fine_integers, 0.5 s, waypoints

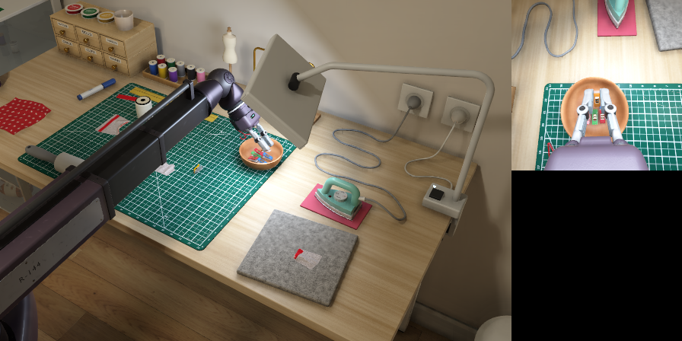R 693 488 67, 50 -46 -73, -67 -74 0, 9. Camera 407 -594 943, 18 74 -65, 97 -23 0
69301,48805,6744,25209,-9736,9905,882

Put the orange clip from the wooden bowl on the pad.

62730,32012,7192,25299,-9894,9128,0
